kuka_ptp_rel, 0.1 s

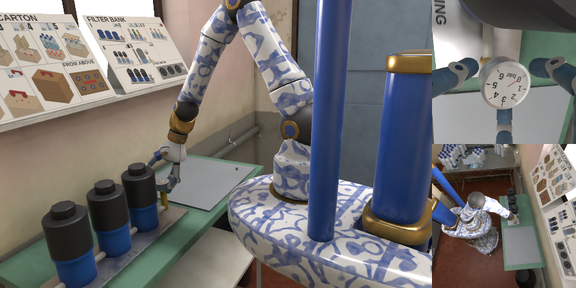R joints 7 27 17 128 34 11 -14, 474 119 105, 25 27 -93, 96 -22 19, 57, tips 0 -37 147, 31 18 147, -31 18 146. Torso joints 565. Base. Camera -276 679 541, 64 -70 -32, -75 -66 -5

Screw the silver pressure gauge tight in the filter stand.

PTP_REL {A1 2.35, A2 1.82, A3 1.41, A4 -3.66, A5 -5.03, A6 6.22, A7 -7.56}
GRIP(60.4)
